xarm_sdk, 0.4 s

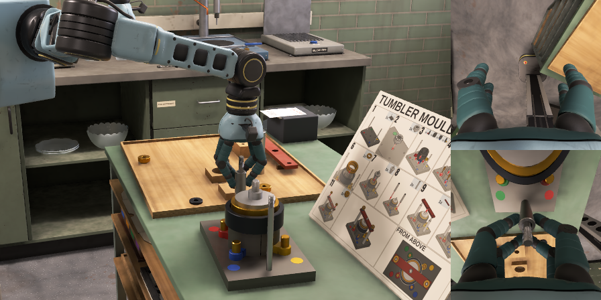R 256 -578 111, -3 1 -100, -87 49 3, 16, tips 19 -15 131, 19 17 132, -19 5 128, -19 -7 128. L 453 114 247, 0 0 -100, 0 -100 0, 112, tips 19 66 131, 19 -66 131, -19 -66 131, -19 66 131. Base. Camera -579 -1435 576, 64 69 -32, 73 -68 1
right.set_servo_cartesian([256.3, -577.7, 110.5, 178.4, -0.6, -119.2])
right.set_gripper_position(120)
right.move_thumb(18.8, -14.9, 131.1)
right.move_index(18.6, 17.1, 131.8)
right.move_middle(-18.6, 4.5, 127.7)
right.move_ring(-18.6, -6.7, 127.8)
left.set_servo_cartesian([453.2, 113.6, 247.1, -179.9, 0.1, 0.0])
left.set_gripper_position(850)
left.move_thumb(18.6, 66.1, 131.0)
left.move_index(18.6, -66.1, 131.0)
left.move_middle(-18.6, -66.1, 131.0)
left.move_ring(-18.6, 66.1, 131.0)
base.move(0.0, 0.0, 0.0)

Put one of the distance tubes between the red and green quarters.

right.set_servo_cartesian([280.9, -557.8, 147.9, 178.3, -0.6, -118.2])
right.set_gripper_position(220)
right.move_thumb(18.8, -25.2, 131.2)
right.move_index(18.6, 27.3, 131.5)
right.move_middle(-18.6, 16.8, 129.1)
right.move_ring(-18.6, -18.0, 129.1)
left.set_servo_cartesian([452.9, 114.0, 247.2, -179.9, 0.1, 0.0])
base.move(0.1, 0.1, 0.0)
